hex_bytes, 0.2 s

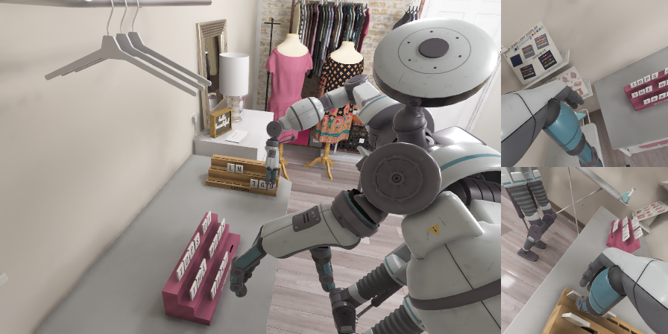R 148 792 1255, 2 99 13, -21 13 -97, 22, tips 21 36 153, 30 79 155, 6 79 154. L 76 398 317, 1 100 1, 100 -1 -2, 119, tips 21 14 152, 30 -130 154, 6 -130 154. Base. Camera 894, 2 50 87, 100 -5 0

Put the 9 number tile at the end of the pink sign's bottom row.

8097F68A3800800800E428018228008007DD8018007DF800800800800800800800000800800800800800800800800800800800800
